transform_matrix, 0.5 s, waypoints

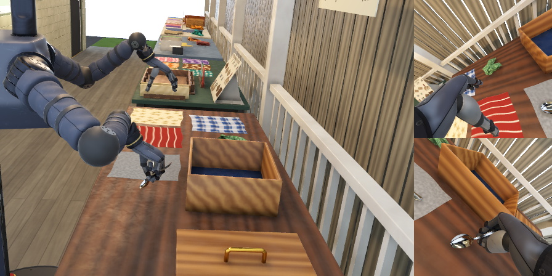R 418 -197 87, 0 0 -100, 100 -10 0, 0, tips 15 44 124, 23 53 125, 6 52 125, -10 42 59, -22 41 54. L 555 302 262, 0 0 -100, -100 0 0, 96, tips 15 12 123, 21 -106 124, 4 -106 125, -13 -107 122, -28 -104 102. Base. Camera 152 -1453 686, 32 89 -33, 95 -31 8
right matrix: 0.098 0.995 -0.001 0.418 0.995 -0.098 0.002 -0.197 0.002 -0.001 -1.000 0.087; gripper: 0.000; thumb: 0.015 0.044 0.124; index: 0.023 0.053 0.125; middle: 0.006 0.052 0.125; ring: -0.010 0.042 0.059; little: -0.022 0.041 0.054
left matrix: 0.000 -1.000 0.000 0.555 -1.000 0.000 0.001 0.302 -0.001 0.000 -1.000 0.262; gripper: 0.096; thumb: 0.015 0.012 0.123; index: 0.021 -0.106 0.124; middle: 0.004 -0.106 0.125; ring: -0.013 -0.107 0.122; little: -0.028 -0.104 0.102
base: 0.000 0.000 0.000

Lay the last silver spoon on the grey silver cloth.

right matrix: 0.274 0.962 0.005 0.435 0.962 -0.274 -0.003 -0.113 -0.002 0.006 -1.000 0.087; thumb: 0.016 0.047 0.123; index: 0.023 0.051 0.124; middle: 0.006 0.051 0.125; ring: -0.010 0.042 0.058; little: -0.021 0.041 0.053
left matrix: 0.000 -1.000 0.000 0.555 -1.000 0.000 0.000 0.302 0.000 0.000 -1.000 0.262
